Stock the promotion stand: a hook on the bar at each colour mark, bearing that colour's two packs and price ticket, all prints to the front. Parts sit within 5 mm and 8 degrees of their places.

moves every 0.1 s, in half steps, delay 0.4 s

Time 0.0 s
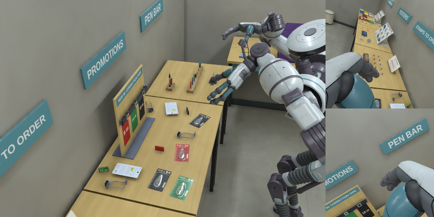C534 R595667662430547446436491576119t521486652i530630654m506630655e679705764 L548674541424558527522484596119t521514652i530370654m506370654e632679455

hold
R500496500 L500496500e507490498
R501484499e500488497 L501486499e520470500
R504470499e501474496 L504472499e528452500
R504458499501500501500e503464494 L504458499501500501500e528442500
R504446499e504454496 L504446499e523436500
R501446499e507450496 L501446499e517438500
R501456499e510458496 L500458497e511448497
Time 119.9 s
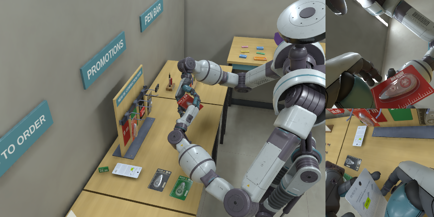C534 R529738605549540423429570491050t521509653i521603655m508556579e620750681 L522730600486497599430571492092t522498654i534386655m509386655e568759450

Li500505500m500505500
Lt500497500i500505500m500505500
Lt500497500i500506500m500505500
Lt500497500i500505500m500505500
Lt500496500i500505500m500505500
Li500499500m500505500
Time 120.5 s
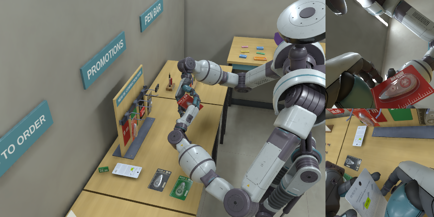C534 R529738605549540423429570491050t521509653i521603655m508556579e620750681 L522730600486497599430571492083t522495654i534392654m509392655e568759450

Lt499500500i500501500m500501500
Lt500496500i500503500m500502499
Lt500494500i499504500m500503499
hold
Lt500494500i500504500m500504500
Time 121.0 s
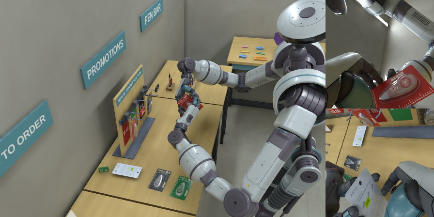C534 R529739605549540423429570491050t522509653i521603655m508556579e620750681 L522730600486497599430571492075t522492654i534396655m509397655e568759450

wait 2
Rt500504500i500496500
Rt500501500i500499500
Rt500499500i500501500
hold
Rt500499500
Rt500498500i500501500
Rt500496500i500504500
Rt500493500i501509500m500499505
Rt500493500i501510500m500498509
Rt500496500i500506500m500498509
Rm500500507
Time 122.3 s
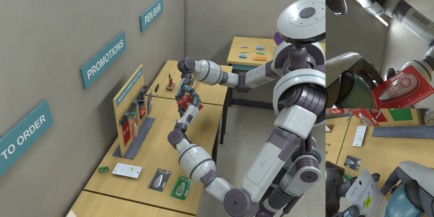C534 R529739605549540423429570491053t522507653i521606655m508556579e620750681 L522730600486497599430571492074t522492653i534397655m509397655e568759450

Rm500501504
Rm500501503
hold
hold
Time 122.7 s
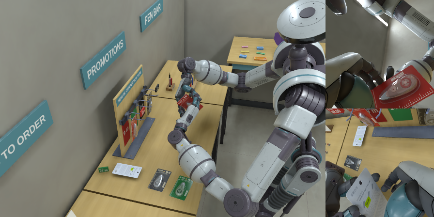C534 R529738605549540423429570491064t522500653i522616655m508554589e620750681 L522730600486497599430571492074t522492653i534397655m509397655e568759450

R493496519t500499500i500501500 L501500473497498500500
R488490541 L500500445493492502500
R491478561501500504500 L492500422482482507500
R501470571506500508500 L480500414472472512500
R525464583514498520500 L460500417461462515500
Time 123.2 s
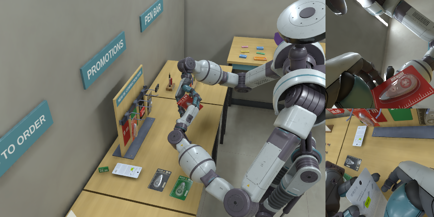C534 R529738605549540423429570491065t522500653i521616655m508555593e620750681 L522730600486497599430571492074t522492653i534397655m509397655e568759450

R548466588523494531500 L446504432456456516500
R562478580525492535500 L443504453461458515500
R563492567525494535500 L444504468465464513500
R559500557523494534500 L447506477470470510500e464408465
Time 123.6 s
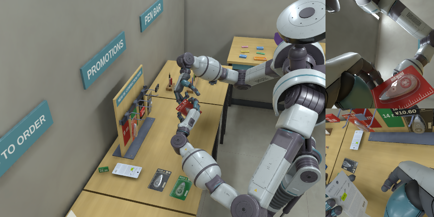C534 R527735616548542423427568492066t521499653i521616655m508555593e621746686 L519730585473508596429565475074t522492653i534397655m509398655e572749432

R550502549523494531500 L456502482479478507500e467422479
R543510539520494528500 L469504489485484505500e469434489
R540508536519496527500 L473502493486486506500
R539512538517496525500e584488511 L477506495487488504500
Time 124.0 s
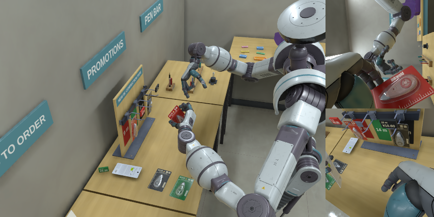C534 R539731633538565434413550500066t522499653i521616655m508555593e638739698 L506732574445529578436545438074t522492653i534397655m509398655e569727415

R533512538519496527500e581490506 L479502496489490503500
R526516536520494528500 L482502496490490502500
R523518536520494528500e578504492 L482502499492492503500
R519522538520496528500e567538468 L483504497492492503500
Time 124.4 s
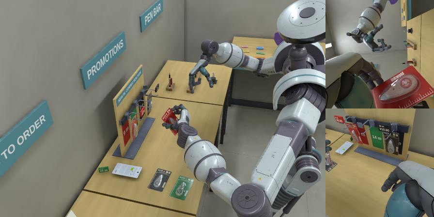C534 R548733643523582447404529503066t522499653i521616655m508555593e657734704 L497733571433535565444533424074t522492653i534397655m509398655e563712412

R511524541522496529500e554570444 L482506496492492503500
R505526544523494531500e553568440 L480502498492492503500
R501530545523494531500 L479506499490490502500
R491530547523496534500 L472506500489488503500e465438522
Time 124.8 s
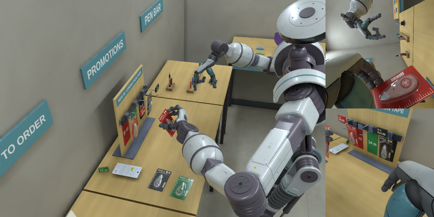C534 R553736651507592460400509502066t522499653i521616655m508555593e675733704 L493734570427537558448526418074t522492653i534397655m509398655e556698412

R482530547525496535500 L466508501486486503500e465444527
R477534547526494533500 L463514501485486505500e464448532
R466536553529494539500 L449514504483482506500e454444545
R457542559532492545500 L436524508479480505500e446444559
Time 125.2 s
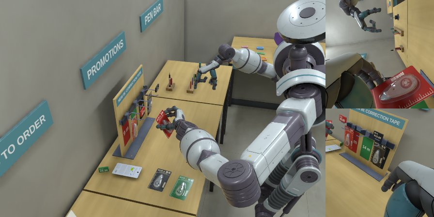C534 R554742661487596475401486498066t522499653i521616655m508555593e687746693 L489735569423539551453520414074t522492653i534397655m509398655e550685415

R460538550529494539500 L442522511482484505500e454458553
R471526536520496528500 L461512509t501494500i499503500e474478536
R485514516510498515500 L482508505497496500500e488492516
hold
